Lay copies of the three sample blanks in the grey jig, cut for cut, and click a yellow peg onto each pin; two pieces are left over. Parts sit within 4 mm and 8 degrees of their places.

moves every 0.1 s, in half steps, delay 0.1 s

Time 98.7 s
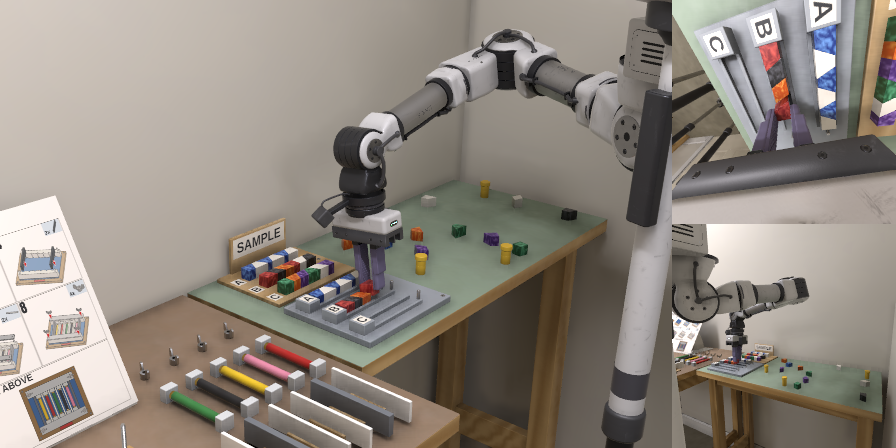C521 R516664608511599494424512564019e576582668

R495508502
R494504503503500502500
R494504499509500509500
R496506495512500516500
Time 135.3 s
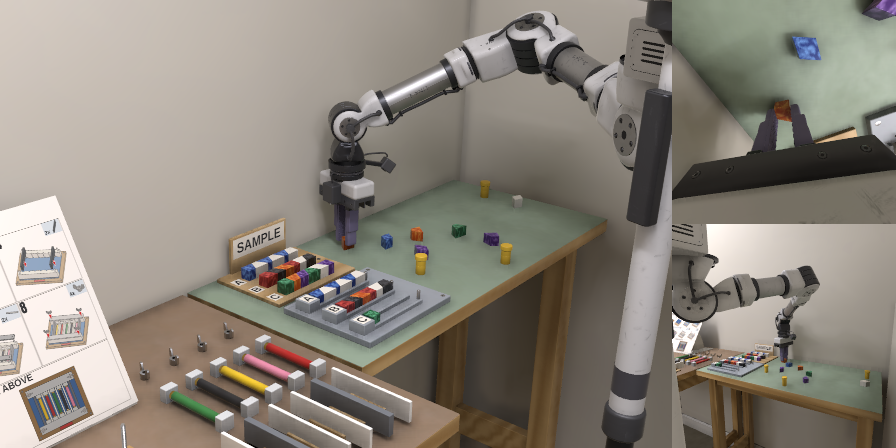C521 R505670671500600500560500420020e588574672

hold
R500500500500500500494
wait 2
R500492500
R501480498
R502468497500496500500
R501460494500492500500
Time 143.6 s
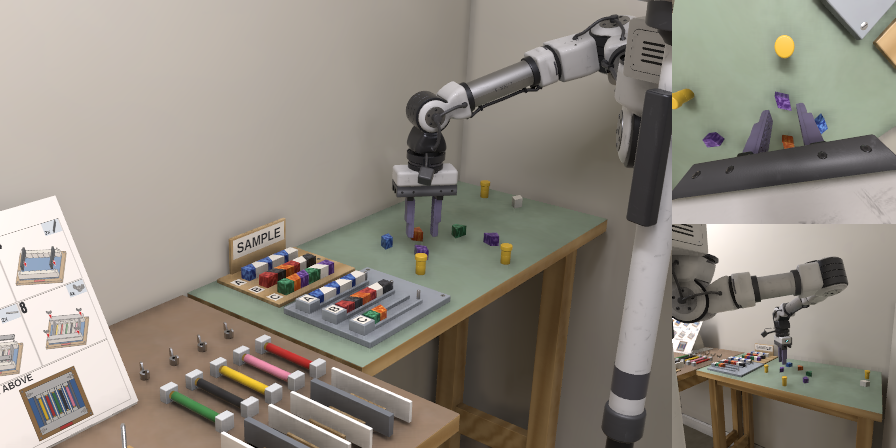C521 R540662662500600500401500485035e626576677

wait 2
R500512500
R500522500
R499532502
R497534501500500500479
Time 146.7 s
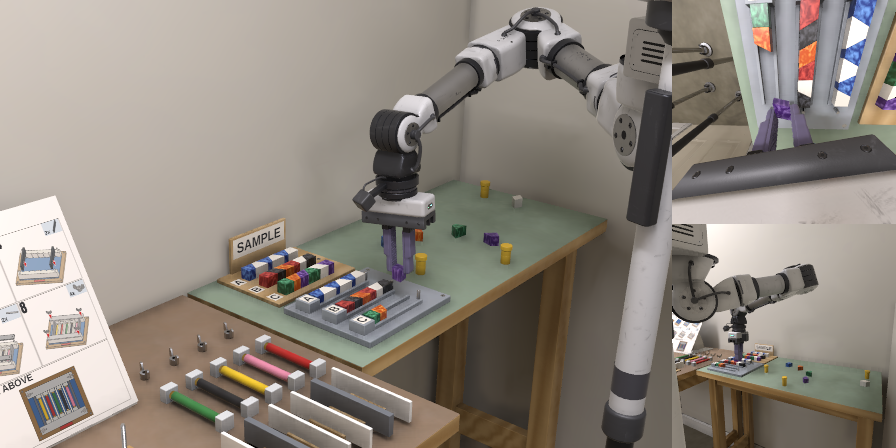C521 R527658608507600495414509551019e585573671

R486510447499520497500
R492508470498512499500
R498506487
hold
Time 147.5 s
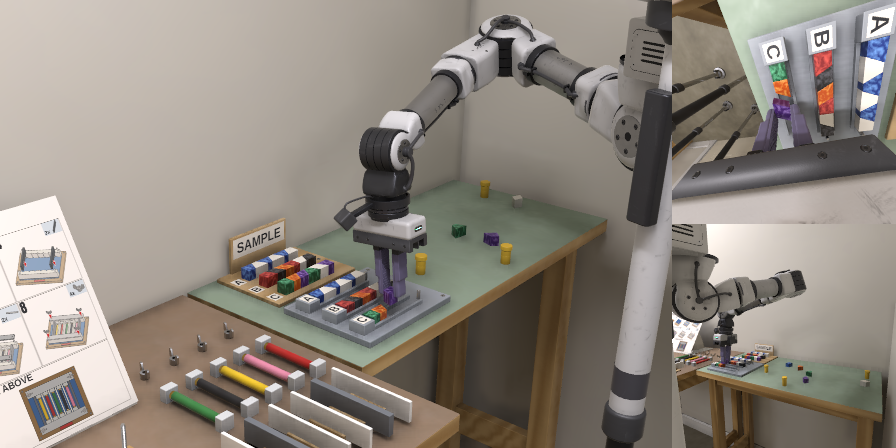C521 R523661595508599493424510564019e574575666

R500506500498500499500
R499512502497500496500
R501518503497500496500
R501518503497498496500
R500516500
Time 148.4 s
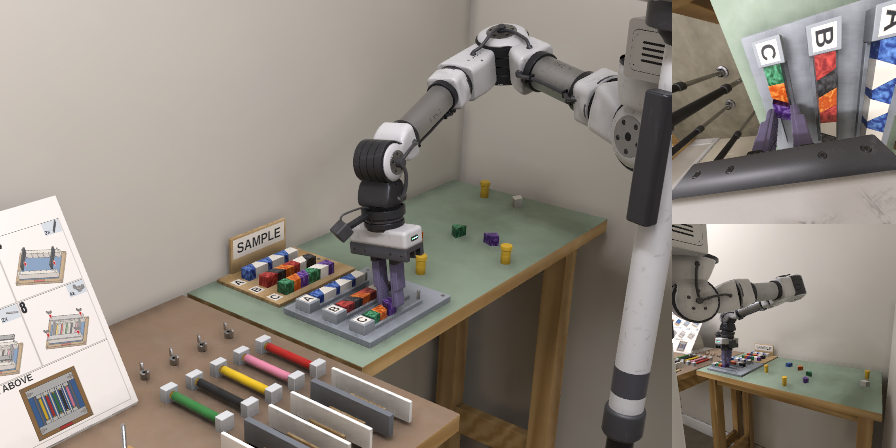C521 R523665595511599491424514563019e573579666

R496506495513500514500
R497506496512500516500
R500504496508500511500
hold
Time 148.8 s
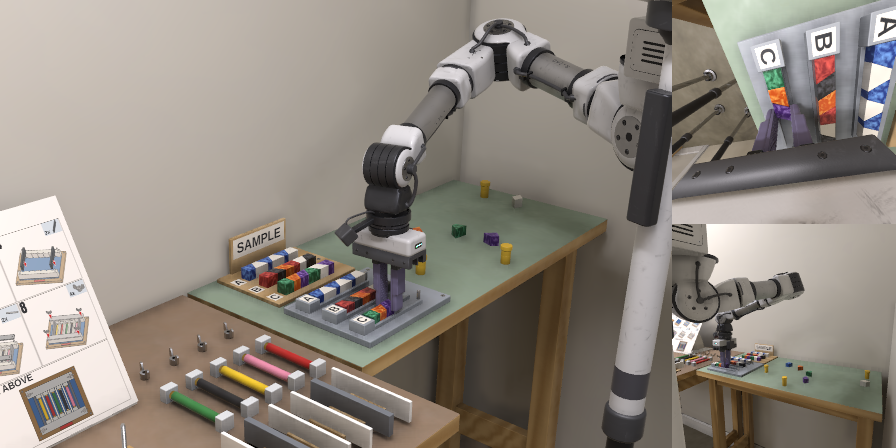C521 R522667595502600498423503564019e571576664

R501500498502500501500
hold
hold
R500500500500500500516
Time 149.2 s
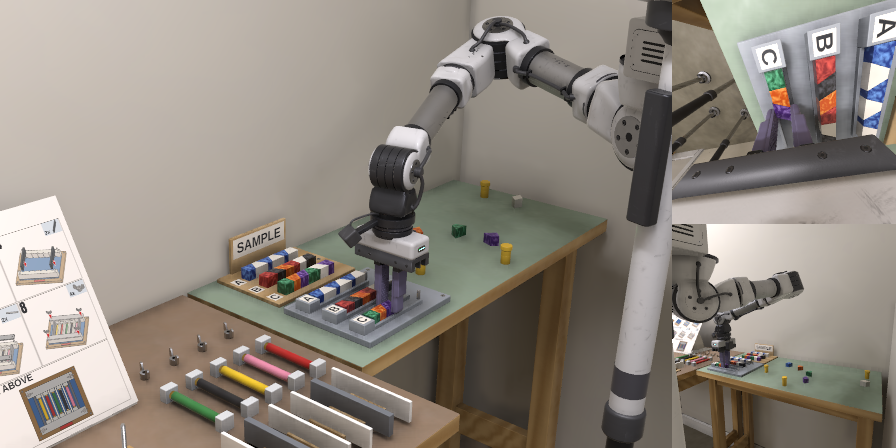C521 R523667594500600500423500564019e571575664

hold
hold
hold
hold
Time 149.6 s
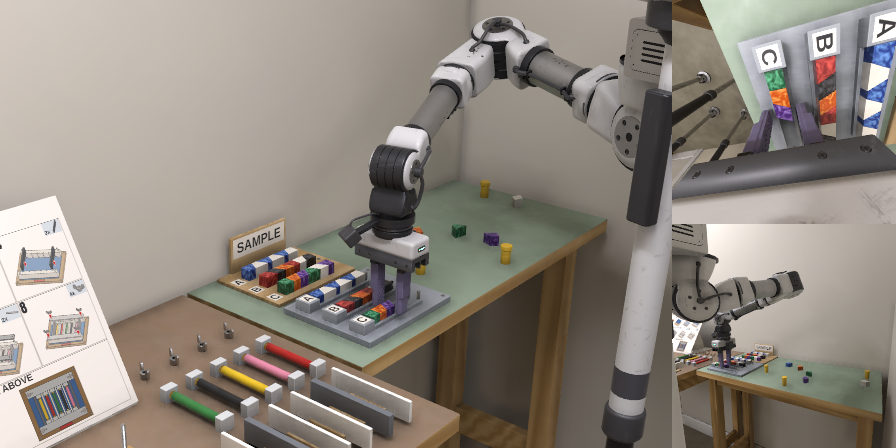C521 R523667594500600500423500564035e570575664

hold
R500494500
R500486500
R503478504
R505474512
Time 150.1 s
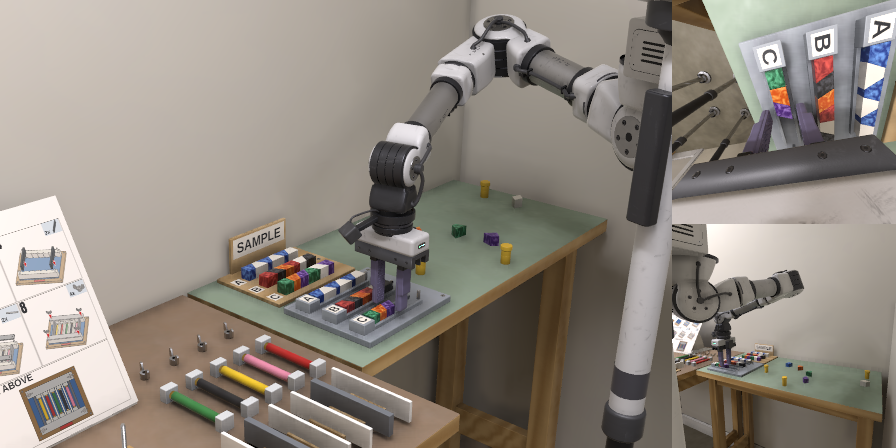C521 R523665594500600500423500564035e571574664

R514472533500502500500
R522474556500504500500
R534480583500504500500
R543488604500504500500
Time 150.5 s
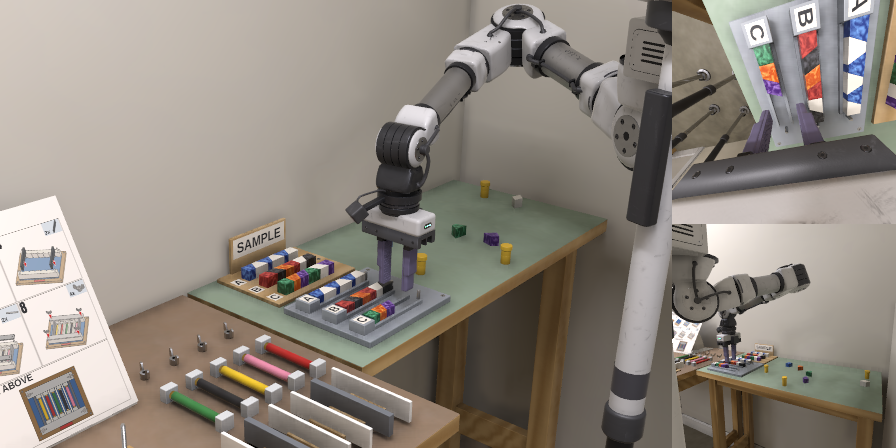C521 R526659603500600500424500565035e579570667

R548494616500506500500
R550500620500506500500
R551502622501506498500
R552500625501506498500
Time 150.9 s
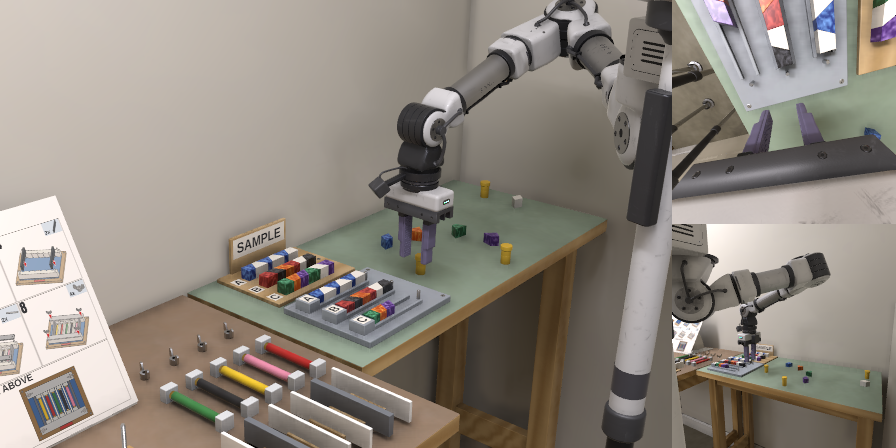C521 R536658628499600500427500568035e604567675

R552500625501506498500
R552500625500506500500
R552502625500506500500
R550502624501506498500
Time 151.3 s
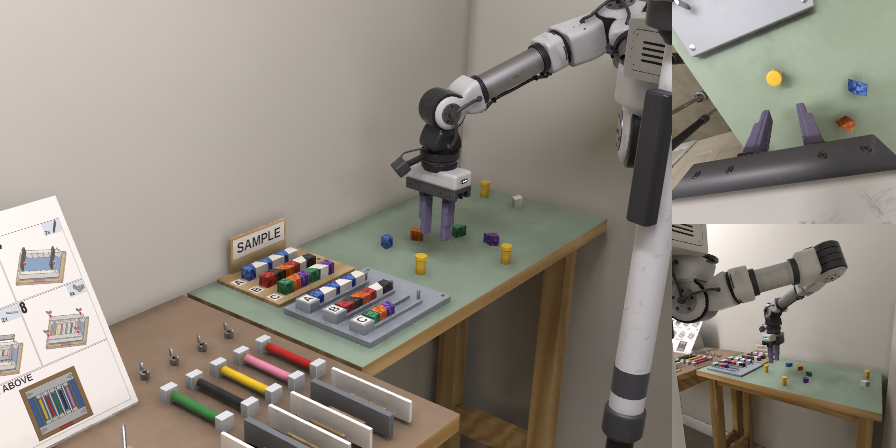C521 R547658654500600499430500571035e627567675

R549506621503506499500
R547508618502506501500
R544512602500506500500
R535514581
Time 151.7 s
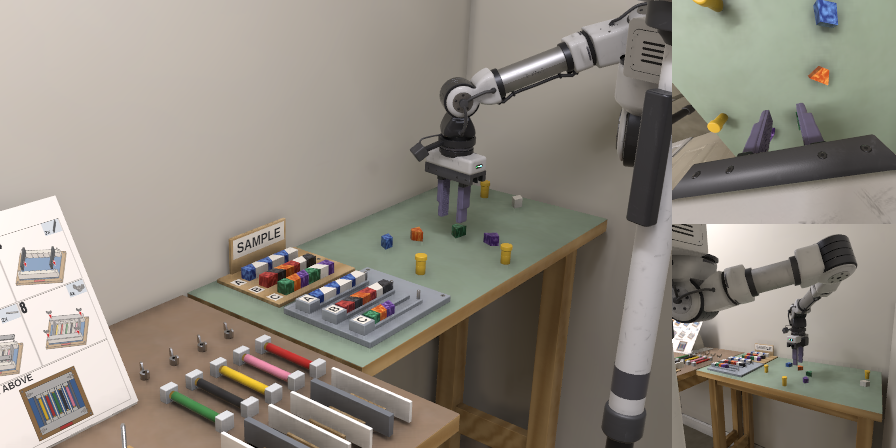C521 R556659677500600500432500574035e641568673

R523514554503502499500
R512510532503502499500
R504506514
hold
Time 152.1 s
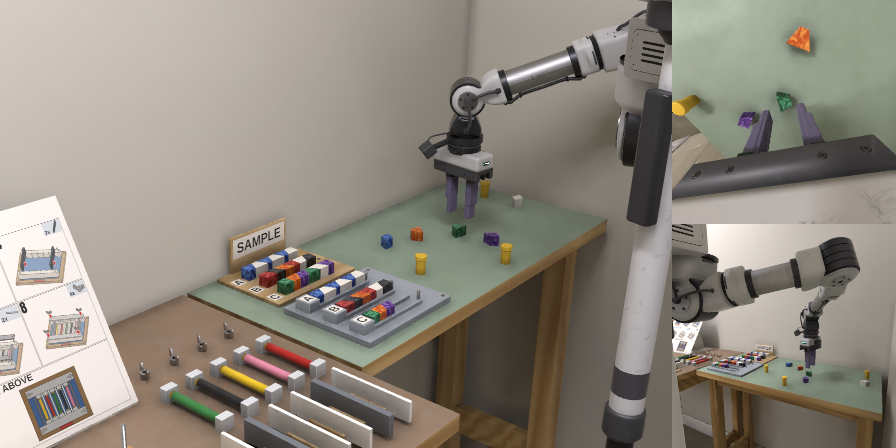C521 R561662690500600500434500575035e644571673

R500502500
hold
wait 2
R500510500
R500522500
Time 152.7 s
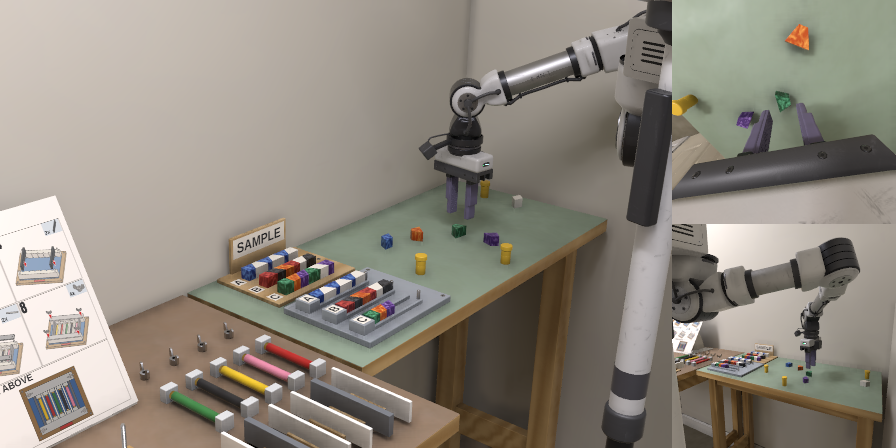C521 R561662690500600500434500575035e644571673

R500532500
R498534499500500500479
R500526500
R500514500
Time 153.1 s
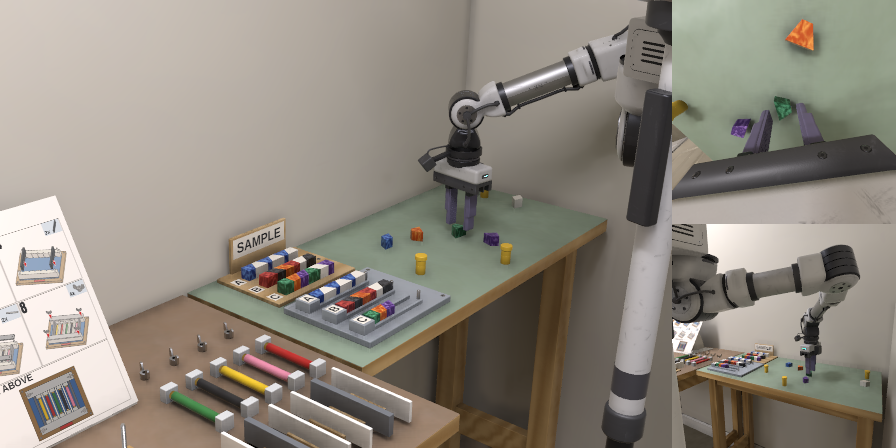C521 R561668690500600500434500575035e643575674

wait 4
R500500500500500500494
hold
hold
R500490500
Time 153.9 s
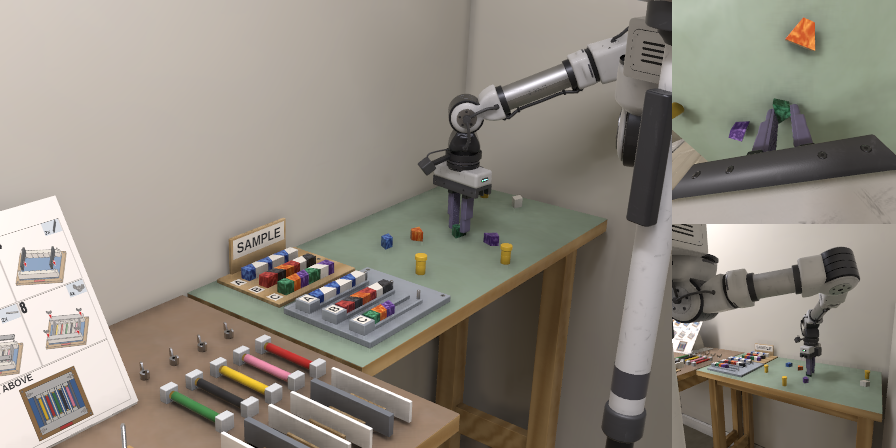C521 R561670690500600500434500575019e643576674

R500480500
R497468496
R495460488
R490456469
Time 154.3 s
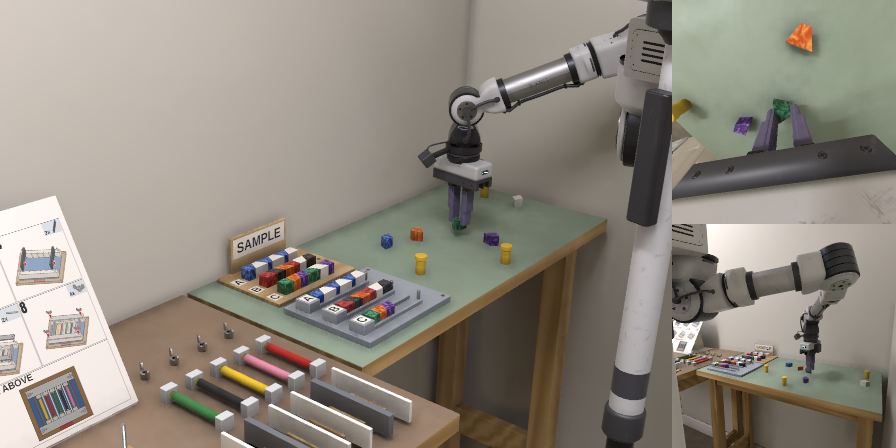C521 R561666689500600500434500575019e644573673

R481458448498498499500
R470470422497496498500
R461482402497494498500
R457492389497494496500
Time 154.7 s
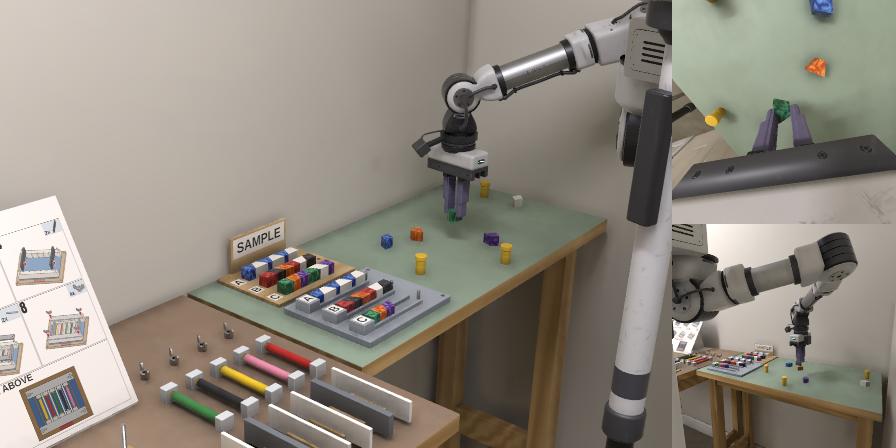C521 R556658676501600499433501574019e642568672

R455496383497494496500
R454500381497494498500
R454500381497494498500
R454500381495494497500
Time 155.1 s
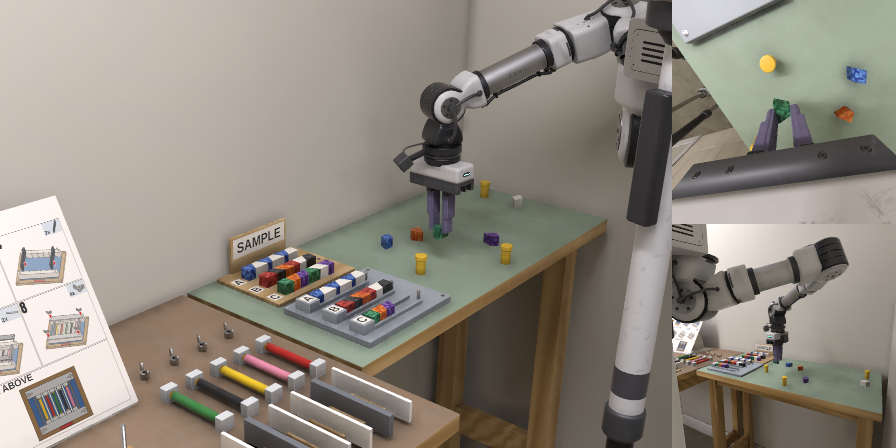C521 R547657652503600498430504571019e629566674

R453500382495494497500
R453502382497494498500
R456502382497494498500
R455504383497494498500
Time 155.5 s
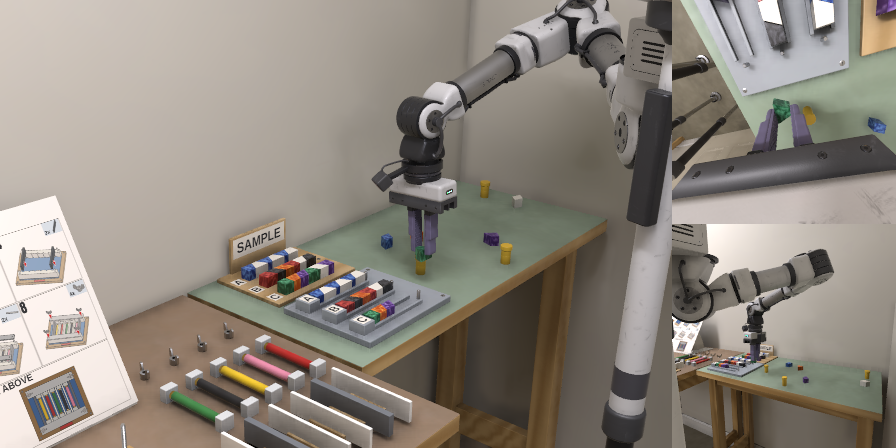C521 R537657627506600496427507568019e608566675

R457506389497494498500
R462510403497494498500
R470512422
R481510448
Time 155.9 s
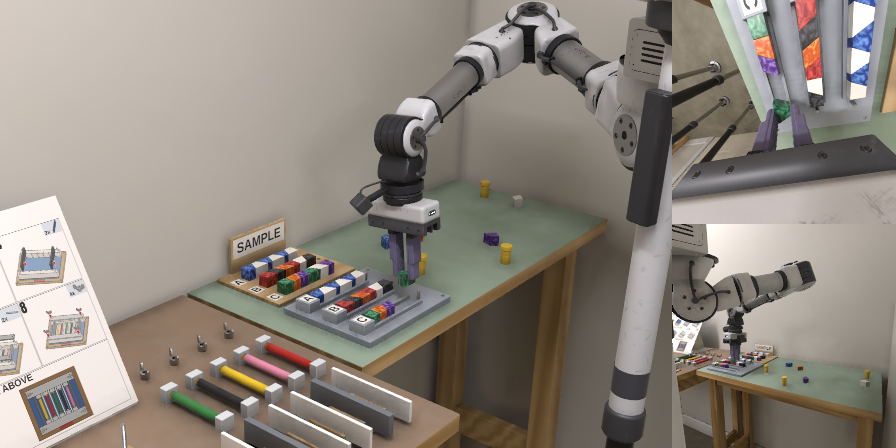C521 R529659604508599494424510564019e586569670

R489508471
R495506488498498499500
hold
R500502500500500500500
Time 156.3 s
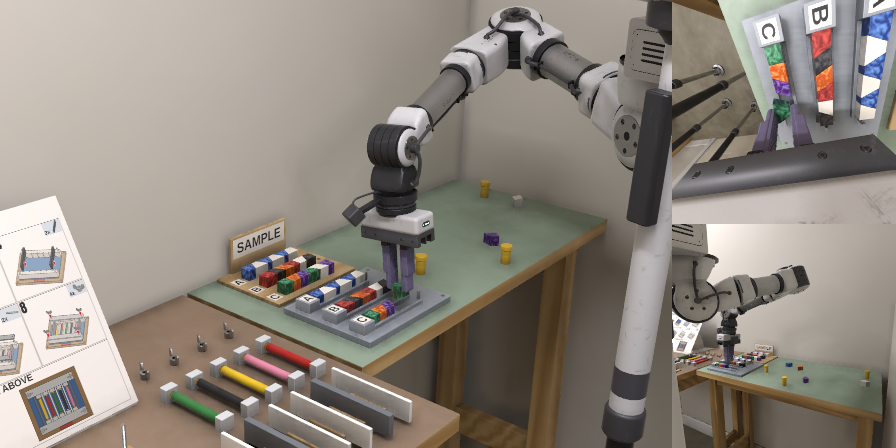C521 R527660599508599493424511564019e578572667

hold
hold
hold
R501508503498500499500
R501516503
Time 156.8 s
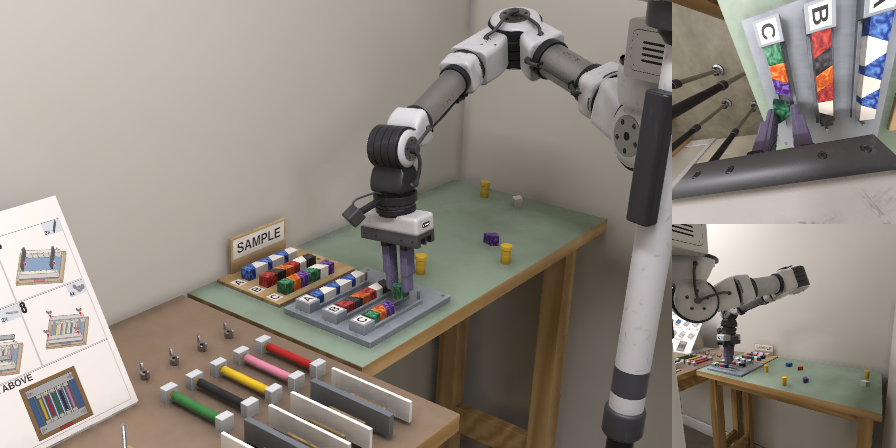C521 R527661599508599493424510564019e578572667

R501520503497500498500
R499520502496500495500
R499516502
R497512501
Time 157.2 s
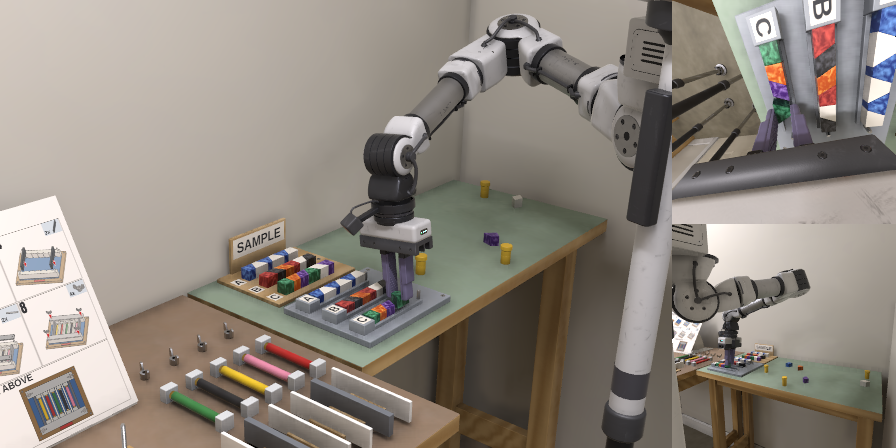C521 R527665599511599491424514564019e578575668

R495506502501500503500
R492504502503500504500
R494506499509500509500
R496508495512500516500
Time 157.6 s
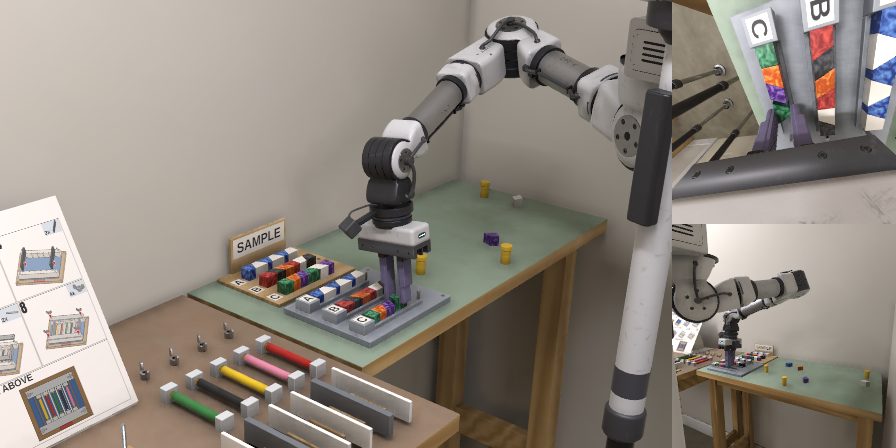C521 R526666599510599492424513564019e577576668

R497506496512500516500
R499504497508500511500
R501502498504500505500
hold
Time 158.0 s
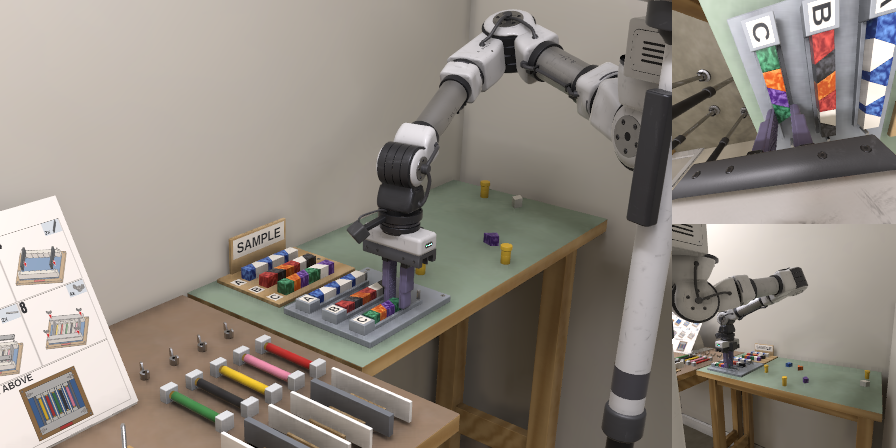C521 R526667599500600499423500564019e575573666

hold
R500502500500500500516
hold
hold
hold
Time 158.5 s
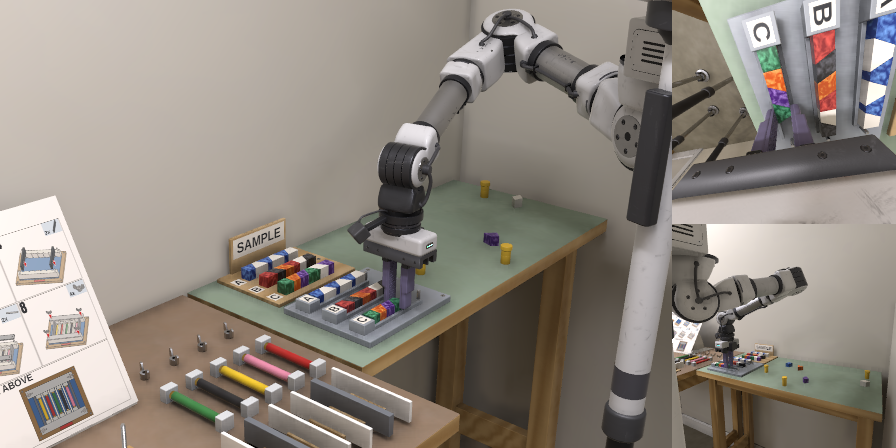C521 R526667598500600500423500564027e575573666

hold
hold
R500494500
R500486500
R502478505
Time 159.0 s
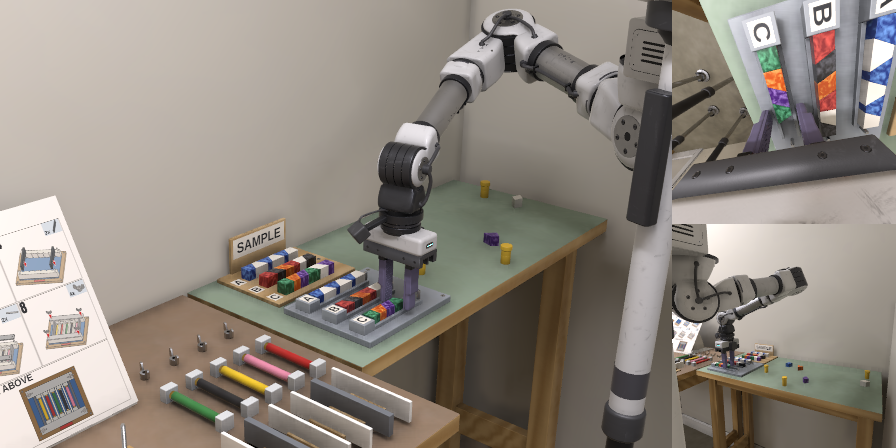C521 R526666598500600500423500564035e575573666

R507474513500498500500
R518472533500494500500
R529474555500490500500
R544482582500486500500
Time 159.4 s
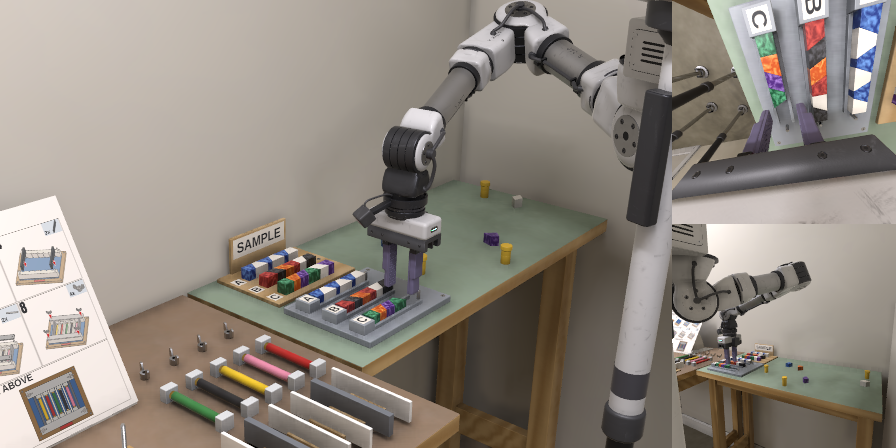C521 R528661603500600500421500562035e580569668

R554488604500482500500
R563494617500480500500
R567498622501480498500
R566500624501480498500
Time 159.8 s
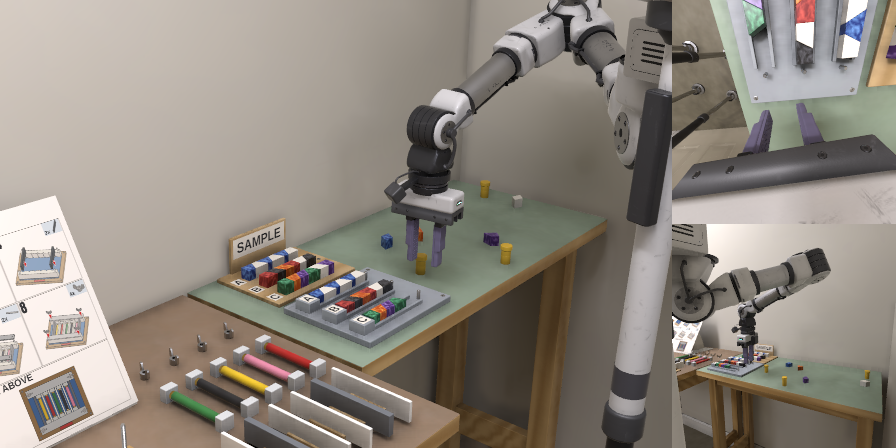C521 R540659626499600500414499551035e605565674

R566502624501478498500
R566502624500478500500
R566500624500478500500
R565500626501478498500
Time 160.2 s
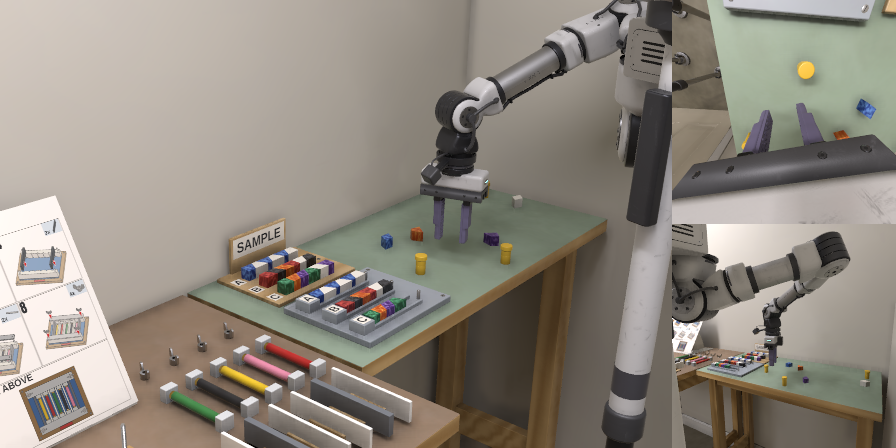C521 R554659652499600499407499537035e632564673

R565500626501478498500
R566500624501480498500
R568500625500480500500
R568500625500478500500
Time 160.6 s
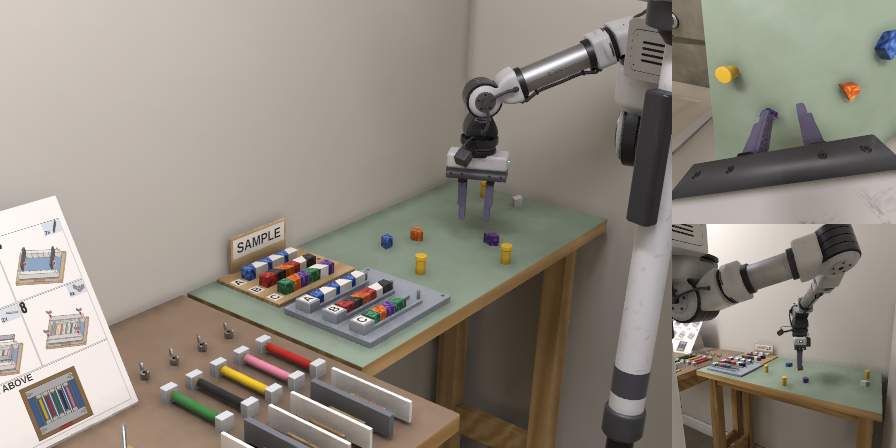C521 R568659678500600499403500523035e650565669

R565502626501478498500
R565502626501478498500
R565502626503478499500
R564504623502478501500
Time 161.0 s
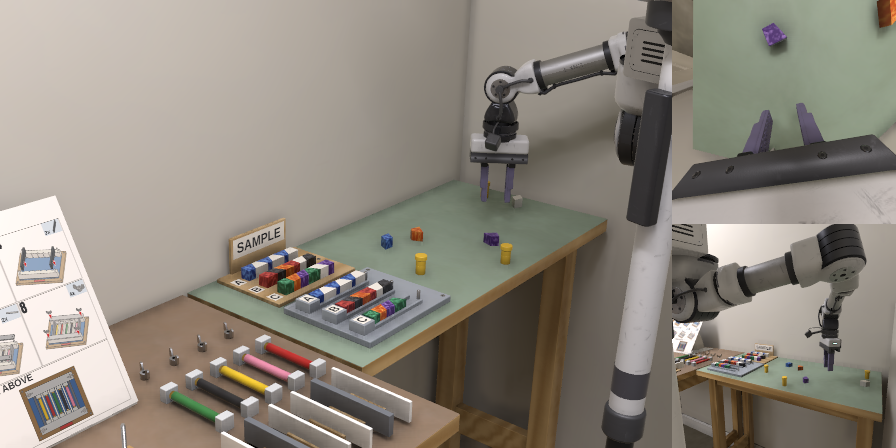C521 R582659705500600499400500507035e658570667

R561508616500480500500
R551512602501482498500
R541514582503486499500
R526512556503490499500
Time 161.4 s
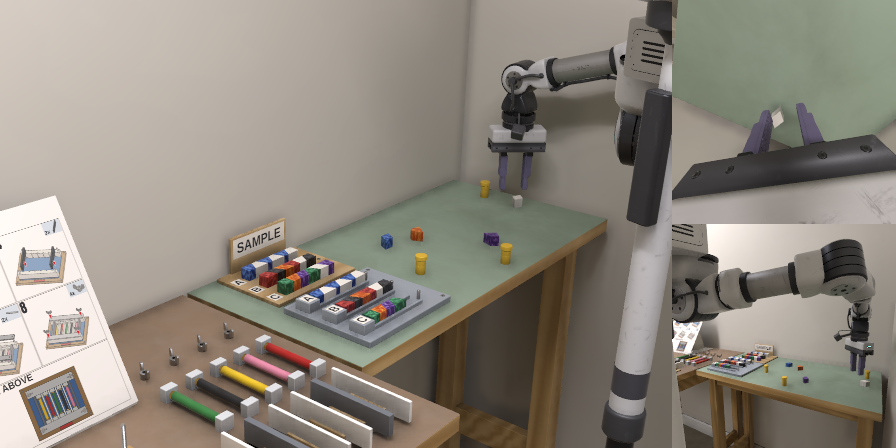C521 R594661728500600499400500493035e658577668

R515510531501494498500
R504506514
hold
R500502500
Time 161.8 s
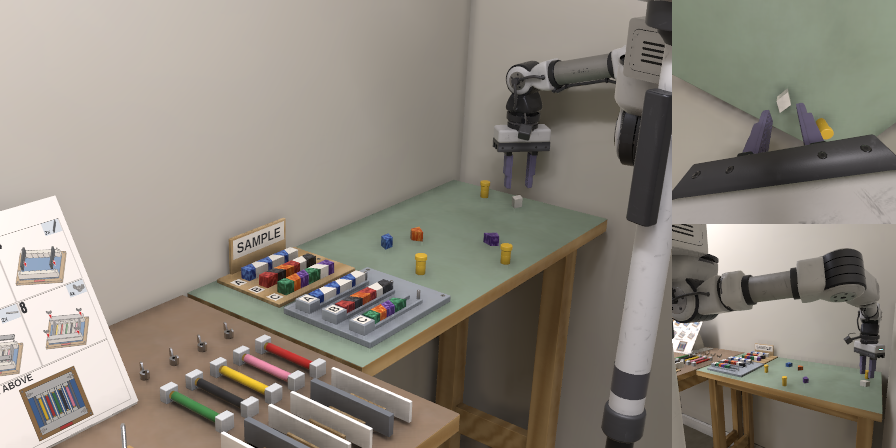C521 R597663734500600499401500490035e656580670

R500502500
hold
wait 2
R498510499
R498522499
